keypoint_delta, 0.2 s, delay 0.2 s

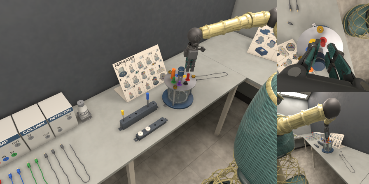R 311 831 1122, 0 100 -1, -3 -1 -100, 25. Base. Camera 1112, -2 68 73, 100 3 0

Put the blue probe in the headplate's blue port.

R451461476505500508499499490 B500500500
